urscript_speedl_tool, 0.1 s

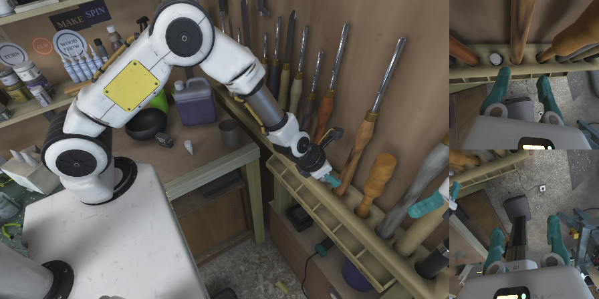R 231 316 135, 0 100 0, 45 0 -89, 72. L 203 544 420, 58 81 12, 19 1 -98, 44. Camera 748, -10 70 71, 99 15 0

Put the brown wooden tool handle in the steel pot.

speedl(in_tool([0.000, 0.000, 0.000, 0.00, 0.00, 0.00]), a=5) # right
rq_move(0) # right
speedl(in_tool([0.079, 0.099, -0.044, -0.12, 0.66, 0.16]), a=5) # left
rq_move(27) # left
